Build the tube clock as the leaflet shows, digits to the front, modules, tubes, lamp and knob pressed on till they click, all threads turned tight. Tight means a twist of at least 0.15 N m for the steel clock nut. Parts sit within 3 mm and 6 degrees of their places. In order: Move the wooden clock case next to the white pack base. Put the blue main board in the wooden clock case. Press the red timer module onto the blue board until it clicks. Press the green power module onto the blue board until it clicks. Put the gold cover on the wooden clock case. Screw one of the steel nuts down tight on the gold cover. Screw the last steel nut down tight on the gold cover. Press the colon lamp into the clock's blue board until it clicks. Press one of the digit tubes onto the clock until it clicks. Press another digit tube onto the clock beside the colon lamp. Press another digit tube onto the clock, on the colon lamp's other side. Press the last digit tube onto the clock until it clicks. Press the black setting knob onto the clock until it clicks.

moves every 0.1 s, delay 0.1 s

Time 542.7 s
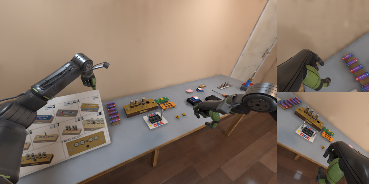C531 R574586330501600500468501595017t517524606i517570608m506544574r490541566l478539560e629557251 L431579387499600497542498409025t516480625i515425625m506457574r490460566l478460559e401558307

B473563499
B473563499
B474562498
B474560498
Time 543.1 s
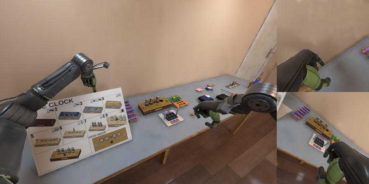C531 R574586330501600500468501595017t517524606i517570608m506544574r490541566l478539560e630557251 L431579387500600498542498409025t516480625i515425625m506457574r490460566l478460559e401558307

B476557499
B478552499
B480547499
B482541499
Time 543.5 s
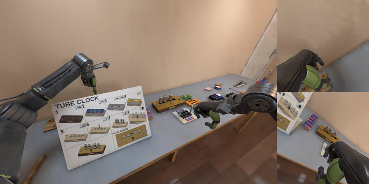C531 R574586330501600500468501595017t517524606i517570608m506544574r490541566l478539560e631557251 L432579387500600498542498409025t516480625i515425625m506457574r490460566l478460559e402558307

B486533499
B489526499
B492518499
B496510500
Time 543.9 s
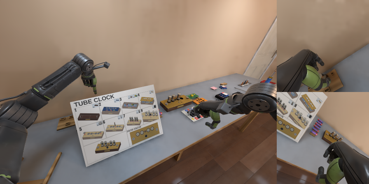C531 R575586330501600500468501595017t517524606i517570608m506544574r490541566l478539560e631557251 L432579387500600498542498409025t516480625i515425625m506457574r490460566l478460559e403558307

hold
hold
hold
hold
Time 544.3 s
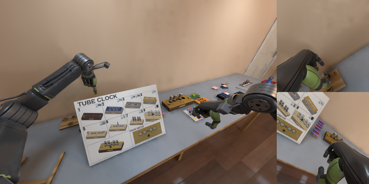C531 R574586330501600500469501595017t517524606i517570608m506544574r490541566l478539560e630557251 L432579387500600497542498409025t516480625i515425625m506457574r490460566l478460559e402558307

hold
hold
hold
hold
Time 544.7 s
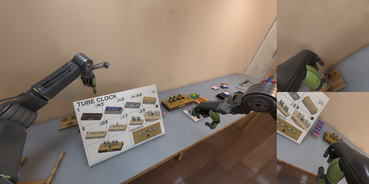C531 R574586330501600500468501595017t517524606i517570608m506544574r490541566l478539560e630557251 L431579387500600498542498409025t516480625i515425625m506457574r490460566l478460559e401558307

L487509498
L472519498501500500500
L462526497502499500500
L460528497
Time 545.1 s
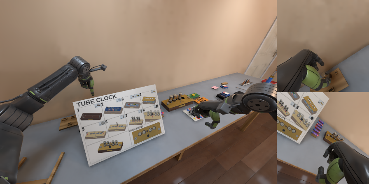C531 R574586330501600500468501595017t517524606i517570608m506544574r490541566l478539560e629557251 L425583387499600498542498409025t516480625i515425625m506457574r490460566l478460559e397561304

L466524497
L475517498501500501500
L487509499
hold
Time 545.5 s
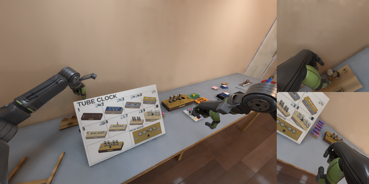C531 R574586330501600500468501595017t517524606i517570608m506544574r490541566l478539560e630557251 L411594386499600500543500410025t516480625i515425625m506457574r490460566l478460559e390564296

hold
hold
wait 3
L501498498
hold
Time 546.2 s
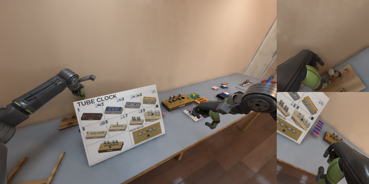C531 R574586330501600500468501595017t517524606i517570608m506544574r490541566l478539560e630557251 L410595386499600500543500410025t516480625i515425625m506457574r490460566l478460559e390565296

L501498499
hold
hold
L498511502500499499500
L497523505
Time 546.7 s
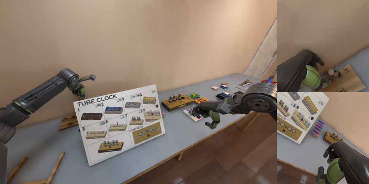C531 R574586330501600500468501595017t517524606i517570608m506544574r490541566l478539560e630557251 L410595386499600500543501410025t516480625i515425625m506457574r490460566l478460559e390565296

R500499499 L498525504
L500520501
L500516499
L500512498e499501499
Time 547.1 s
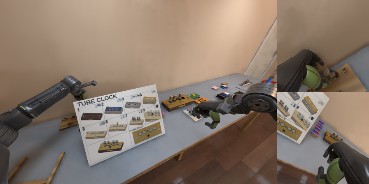C531 R574586330501600500468501595017t517524606i517570608m506544574r490541566l478539560e630557251 L409606388500600500544500410025t516480625i515425625m506457574r490460566l478460559e390568296

L500507498
hold
hold
Lt500495500i500504500
hold
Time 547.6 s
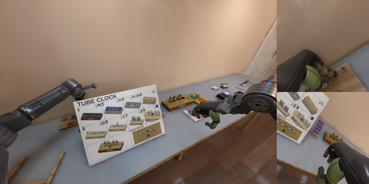C531 R574586330501600500468501595017t517524606i517570608m506544574r490541566l478539560e630557251 L409609388500600500544500410025t516480625i515425625m506457574r490460566l478460559e390568295

Lt499495500i499504500
Lt499495500i499504500
Lt500495500i500504500
Lt500495500i500505500
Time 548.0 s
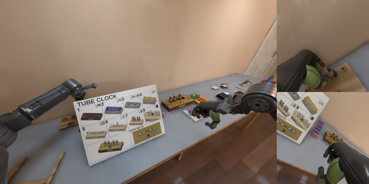C531 R574586330501600500468501595017t517524606i517570608m506544574r490541566l478539560e630557251 L409609388499600500544500410017t515475625i515429625m506457574r490460566l478460559e390568295

Lt500495500i500505500
Lt500498499i500503499
Lt500493498i501506498m500500498r500500498l501500499
Lt501489496i502510497m500500497r500500497l501500497
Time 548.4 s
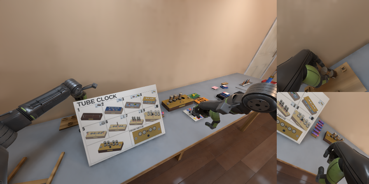C531 R574586330501600500468501595017t517524606i517570608m506544574r490541566l478539560e630557251 L409609388499600500544500410013t515472625i515432625m506457574r490460566l478460559e390568295

Lt501488497i502511498
Lm500500497r500500497
Lm500500497r500500497l500500498
Li501511497m500500497l500500498
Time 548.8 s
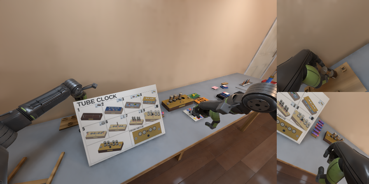C531 R574586330501600500468501595017t517524606i517570608m506544574r490541566l478539560e630557251 L409609387499600500544500410011t515471624i516433625m506456571r490460562l479460556e390568295

Lm500500497r500500497l500500498
L501498499m500500497r500500497l500499498
L501494499
L500489499m500500497r499499498l500499498
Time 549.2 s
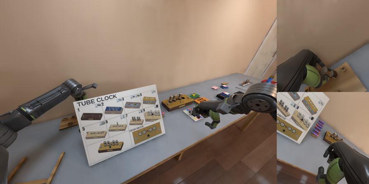C531 R574586330501600500468501595017t517524606i517570608m506544574r490541566l478539560e630557251 L409609387499600500544500410012t515471624i515433625m507456567r491460559l479460554e390568295

L500486499
L500487499
L501492499m500499498r500499498l500499499
hold
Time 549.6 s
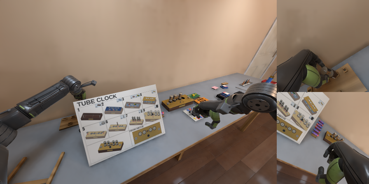C531 R574586330501600500468501595017t517524606i517570608m506544574r490541566l478539560e630557251 L409604388499600500544500410012t515471624i515433625m507456564r490459558l478459552e390567295

hold
Lr500498499l500500499
L502496499
L509485499501501500500
L518474500501502500500
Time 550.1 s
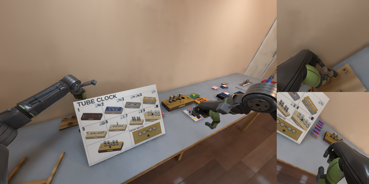C531 R574586330501600500468501595017t517524606i517570608m506544574r490541566l478539560e630557251 L410603387499600500544500410012t515471624i515433625m507455563r490457556l478458551e390567296

L530470500500503500500
L540470500500503500500
L545470501500504500500
L545470501500504500500e523488521
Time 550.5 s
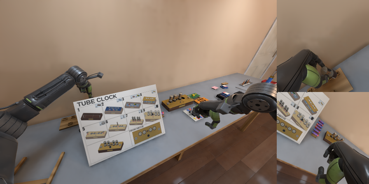C531 R574586330501600500468501595017t517524606i517570608m506544574r490541566l478539560e630557251 L424591388500600501540501408012t515471624i515433625m507455563r490457556l478458551e395564301

L544471500500504500500e524487520
L544472500500504500500e526486520
L545474501500504500500
L547476501500504499500
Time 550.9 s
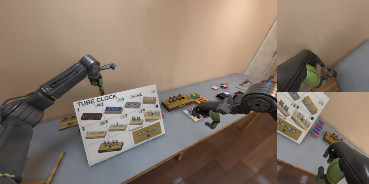C531 R574586330501600500468501595017t517524606i517570608m506544574r490541566l478539560e630557251 L444579389500600500534501406012t515471624i515433625m507455563r490457556l478458551e405559309

L548479501500504499500
L548482501501504500500
L549485500501503500500
L550487500500503500500
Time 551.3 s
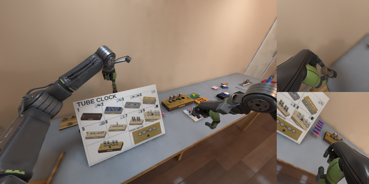C531 R574586330501600500468501595017t517524606i517570608m506544574r490541566l478539560e630557251 L465570390500600501528501404012t515471624i515433625m507455563r490457556l478458551e419554317

L551490501500504500500
L550492501501504500500e539489507
L550494501501503499500e540488505
L547494501500503499500
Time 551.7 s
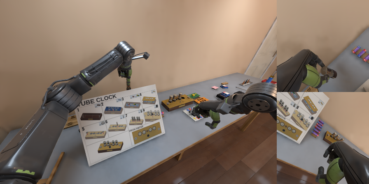C531 R574586330501600500468501595017t517524606i517570608m506544574r490541566l478539560e629557251 L487566391500600501523501403012t515471624i515433625m507455563r490457556l478458551e436550321

L539495501500503500500
L529495500501502500500
L515497499
hold
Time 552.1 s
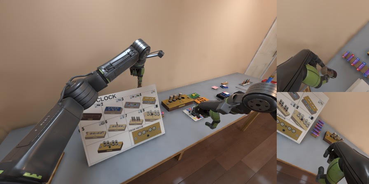C531 R574586330501600500468501595017t517524606i517570608m506544574r490541566l478539560e629557251 L503565392500600501520501402012t515471624i515433625m507455563r490457556l478458551e451546322

hold
hold
hold
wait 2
L498499499
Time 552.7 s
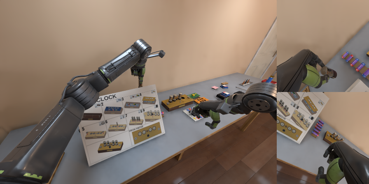C531 R574586330501600500468501595017t517524606i517570608m506544574r490541566l478539560e629557251 L504565392501600501520501402012t515471624i515433625m507455563r490457556l478458551e453546322

hold
Lt502489497
L498499499
hold
B501498501
L499499499 B503493502
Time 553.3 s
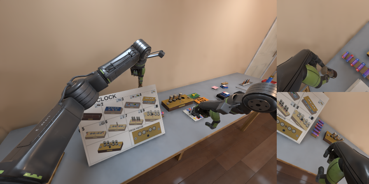C531 R574586330501600500468501595017t517524606i517570608m506544574r490541566l478539560e629557251 L503565392501600501520501402012t516471624i515433625m507455563r490457556l478458551e452546322

B506485504
B510477507
B514470509
B516463511
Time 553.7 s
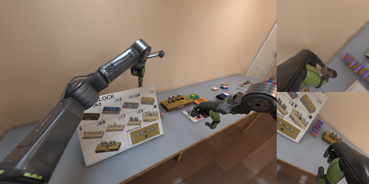C531 R574586330501600500468501595017t517524606i517570608m506544574r490541566l478539560e631557252 L504565392501600501520501402012t516471624i515433625m507455563r490457556l478458551e454546322

B519457512
B521452514
B523447516
B525443517
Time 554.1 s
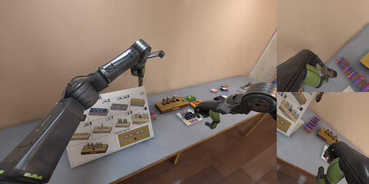C531 R574586330501600500468501595017t517524606i517570608m506544574r490541566l478539560e630557251 L503565392501600501520501402012t516471624i515433625m507455563r490457556l478458551e453546322

B527441518
B528439518
B528438519
B528437519
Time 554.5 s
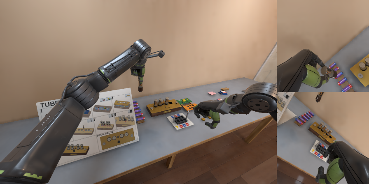C531 R574586330501600500468501595017t517524606i517570608m506544574r490541566l478539560e629557251 L503565392501600501520501402012t516471624i515433625m507455563r490457556l478458551e452546322

B528439518
B527440517
B525444517
B523447516
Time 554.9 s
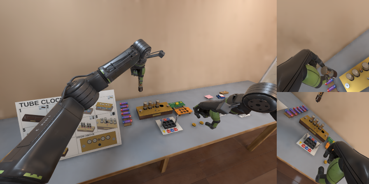C531 R574586330500600500468501595017t517524606i517570608m506544574r490541566l478539560e629557251 L503565392501600501520501402012t516471624i515433625m507455563r490457556l478458551e452546322

B522452514
B519457513
B516463511
B513470509
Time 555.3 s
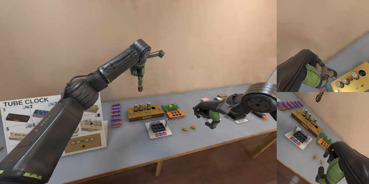C531 R573586330501600500468501595017t517524606i517570608m506544574r490541566l478539560e629557251 L503565392501600501520501402012t516471624i515433625m507455563r490457556l478458551e451546322

B510477507
Lt500490497 B507485505
B503492502
hold
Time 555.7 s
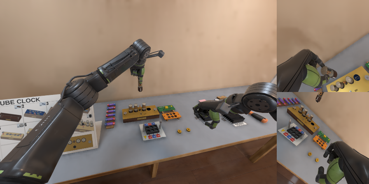C531 R573586330500600500468501595017t517524606i517570608m506544574r490541566l478539560e628557251 L502565392501600501520501402012t516471624i515433625m507455563r490457556l478458551e451546322

hold
hold
L501499499500501500500
hold
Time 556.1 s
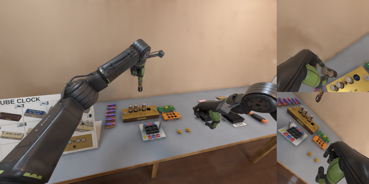C531 R574586330501600500468500595017t517524606i517570608m506544574r490541566l478539560e630557251 L503565392501600501520501402012t515471624i515433625m507455563r490457556l478458551e452546322

hold
L498499499
hold
hold
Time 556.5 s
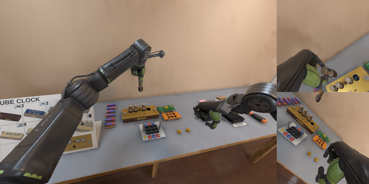C531 R574586330501600500468501595017t517524606i517570608m506544574r490541566l478539560e629557251 L503565392501600501519501402012t515471624i515433625m507455563r490457556l478458551e452546322

L501501499
L510512498
L521524497
L528534496
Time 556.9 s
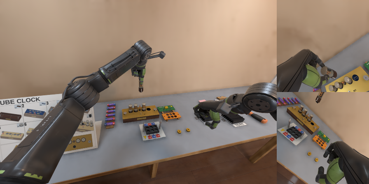C531 R574586330501600500468501595017t517524606i517570608m506544574r490541566l478539560e630557251 L505567392501600501519501402012t515471624i515433625m507455563r490457556l478458551e453547322

L529539495
L522544496
L513547498
L505541499
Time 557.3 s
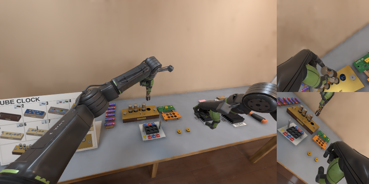C531 R574586330501600500468501595017t517524606i517570608m506544574r490541566l478539560e629557251 L517585391500600501519501402012t515471624i515433625m507455563r490457556l478458551e460556322

L500531499e498514500
L498517499
hold
hold
